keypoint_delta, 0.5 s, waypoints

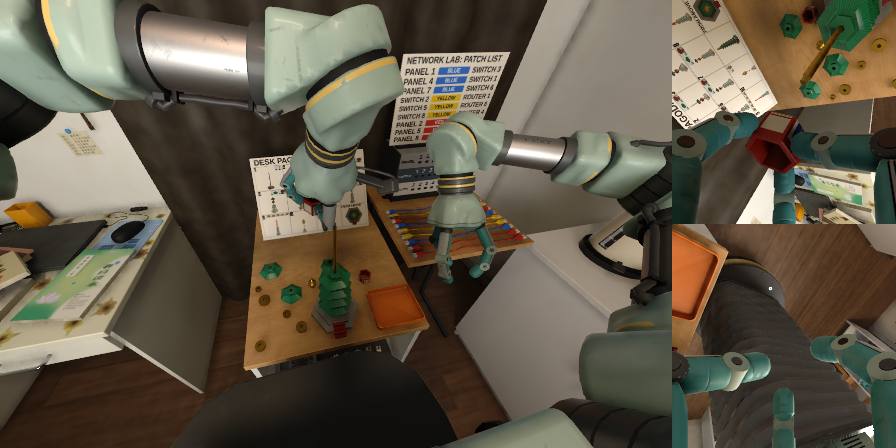R 232 353 271, 11 87 -47, 21 -49 -85, 40, tips 0 -20 133, 28 16 147, -28 16 147. L -35 236 328, -18 86 47, 26 50 -82, 34, tips 0 14 133, 27 -15 148, -26 -15 148. Base. Camera 613, 0 66 75, 100 0 0

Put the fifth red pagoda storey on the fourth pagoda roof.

R501501500501497496498502503t500500500i500500500m501500500 L526512484508493515524507493t500499500i492502498m509503497 B500500500
